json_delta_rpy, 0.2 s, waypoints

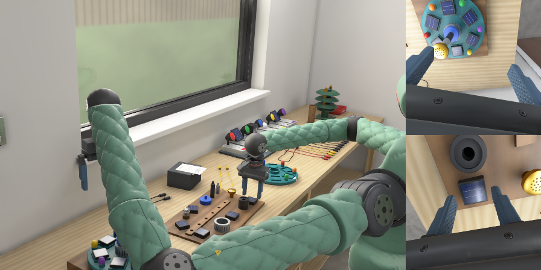R 667 51 48, 0 0 -100, 91 41 0, 52. L 545 715 310, 0 0 -100, 0 100 0, 110. Base. Camera -465 1154 804, 76 -57 -31, -59 -81 4

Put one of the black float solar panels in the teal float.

{"right": {"position": {"x": 0.7, "y": 0.0, "z": -8.5}}, "left": {"position": {"x": 0.1, "y": 0.3, "z": -0.3}}}
